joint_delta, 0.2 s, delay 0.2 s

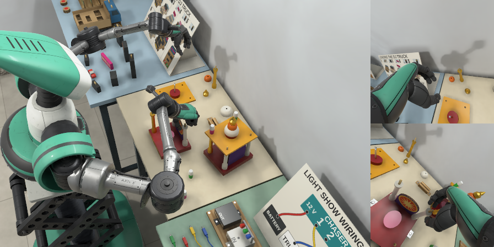R joints 97 43 -87 121 -126 79 -110, 487 -56 145, 2 -2 -100, 98 18 1, 31, tips 15 24 124, 24 70 126, 6 70 125, -10 41 63, -22 40 57. L joints 78 46 -48 101 39 -99 76, 610 250 243, 18 -13 -98, -78 -63 -6, 34, tips 15 -22 124, 24 -70 125, 6 -71 125, -10 -40 66, -21 -39 59. Torso joints 219. Base. Camera 126 -907 1265, 25 59 -77, 92 -39 0

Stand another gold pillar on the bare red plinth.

R524617542527574483404501t500500500i499500500m500500500r500500502l500500502 L510358458307372529637497t499499500i500500500m500502500r500500500l500500500 B500500500
